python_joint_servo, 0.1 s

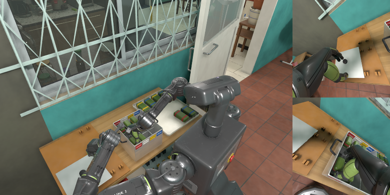R joints 91 10 -101 107 55 -83 112, 431 60 135, -8 12 -99, 99 -12 -9, 34, tips 15 13 124, 15 79 126, 6 45 62, -10 43 56, -22 42 51. L joints 95 71 -91 132 56 -83 79, 432 283 218, 2 0 -100, -96 -28 -2, 50, tips 15 -14 124, 24 -79 125, 7 -79 125, -10 -40 66, -22 -39 60. Torso joints 336. Base. Camera -184 574 1089, 55 -56 -62, -72 -70 -1
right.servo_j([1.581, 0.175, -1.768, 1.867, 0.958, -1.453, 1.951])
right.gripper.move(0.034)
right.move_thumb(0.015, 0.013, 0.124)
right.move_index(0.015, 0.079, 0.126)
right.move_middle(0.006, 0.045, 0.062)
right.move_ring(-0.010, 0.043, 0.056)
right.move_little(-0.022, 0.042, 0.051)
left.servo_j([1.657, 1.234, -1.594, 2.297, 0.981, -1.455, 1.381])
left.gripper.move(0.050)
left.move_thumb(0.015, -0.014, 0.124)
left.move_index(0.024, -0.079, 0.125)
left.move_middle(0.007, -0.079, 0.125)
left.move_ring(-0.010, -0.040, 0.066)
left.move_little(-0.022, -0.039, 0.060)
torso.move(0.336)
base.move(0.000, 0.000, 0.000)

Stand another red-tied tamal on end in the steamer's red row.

right.servo_j([1.580, 0.177, -1.769, 1.866, 0.959, -1.452, 1.949])
right.gripper.move(0.037)
right.move_thumb(0.015, 0.011, 0.124)
right.move_index(0.015, 0.083, 0.126)
right.move_ring(-0.010, 0.044, 0.055)
right.move_little(-0.021, 0.042, 0.050)
left.servo_j([1.656, 1.233, -1.594, 2.296, 0.982, -1.454, 1.380])
left.move_little(-0.021, -0.039, 0.059)
